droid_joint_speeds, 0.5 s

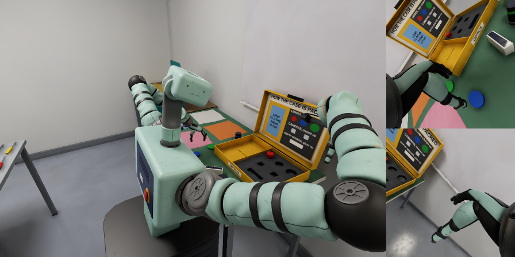R joints 143 92 -109 113 -107 83 -156, 483 -282 1182, 0 0 -100, 100 0 0, 81, tips 13 -10 103, 18 89 104, 3 90 105. L joints 36 127 -65 131 118 -9 -17, 347 413 920, 2 1 -100, -92 38 -1, 66, tips 12 1 104, 18 -78 105, 4 -79 105. Torso joints 221. Base. Camera -116 -555 1556, 36 81 -46, 90 -43 -4

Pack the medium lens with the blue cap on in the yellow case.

[0.00, 0.00, 0.00, 0.01, 0.00, 0.00, 0.00, 0.00, 0.000, 0.000, 0.000, 0.000, 0.000, 0.000, 0.000, 0.000, 0.000, -1.23, -0.22, 0.81, -0.18, -0.26, 0.50, -0.11, 0.18, 0.000, 0.000, 0.000, 0.000, 0.000, 0.000, 0.000, 0.000, 0.000, 0.000, 0.000, 0.000, 0.000]
